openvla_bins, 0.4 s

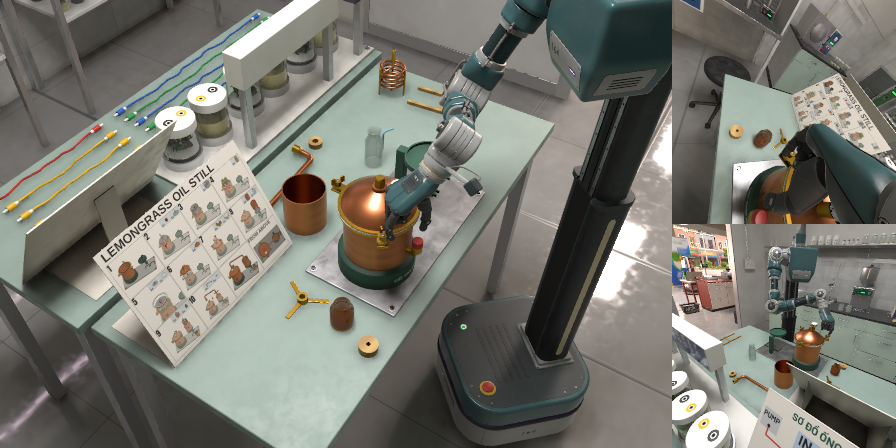R 143 15 1396, 2 69 73, -93 28 -24, 38, tips 15 7 125, 15 78 125, 6 43 74, -10 40 66, -22 39 59. Base. Camera 1250, -1 -69 -73

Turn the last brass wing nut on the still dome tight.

112 124 133 128 128 128 111 128 128 128 128 133 128 128 128 128 128 128 128 128 128 128 128 128 128
